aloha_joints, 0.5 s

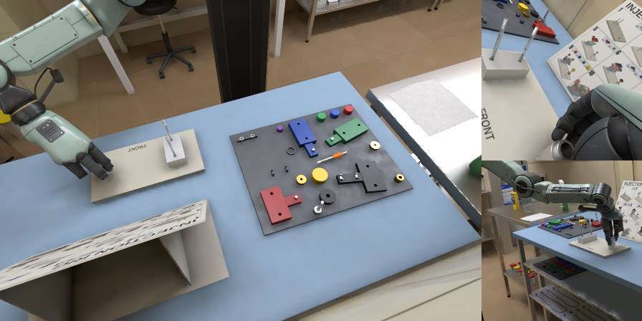R joints 29 46 41 37 -89 -94, 690 -204 65, 0 0 -100, 45 89 0, 36, tips 19 28 149, 31 84 150, 8 84 150, -13 48 80. Torso joints 751. Base. Camera 936 246 600, -51 -14 -85, -20 98 -4
[0.514, 0.797, 0.723, 0.647, -1.555, -1.640, 0.32, 0.019, 0.028, 0.149, 0.031, 0.084, 0.150, 0.008, 0.084, 0.150, -0.013, 0.048, 0.080, 0.751, 0.000, 0.000, 0.000]

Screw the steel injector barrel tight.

[0.513, 0.830, 0.656, 0.645, -1.559, -1.701, 0.31, 0.019, 0.030, 0.149, 0.031, 0.082, 0.150, 0.008, 0.083, 0.149, -0.013, 0.048, 0.080, 0.751, 0.000, 0.000, 0.000]
